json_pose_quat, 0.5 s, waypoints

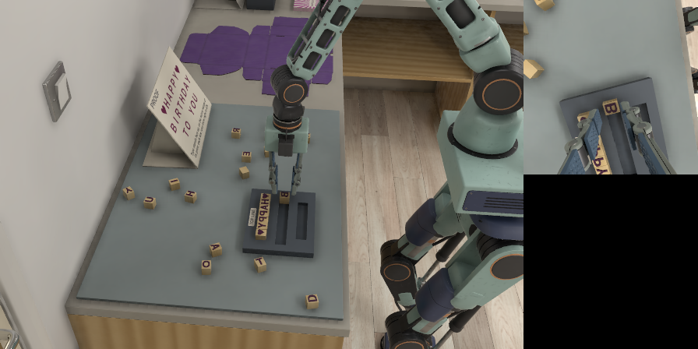R 461 21 873, 0 0 -100, -100 0 0, 32. Base. Camera 437 1048 1793, 6 -75 -65, -100 -8 1
{"arm": {"position": [0.461, 0.021, 0.873], "rotation": [0.000, -0.706, 0.708, 0.001], "gripper": 0.032}, "base": [0.000, 0.000, 0.000]}

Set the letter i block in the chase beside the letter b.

{"arm": {"position": [0.556, 0.010, 0.897], "rotation": [0.003, -0.766, 0.643, -0.008]}}
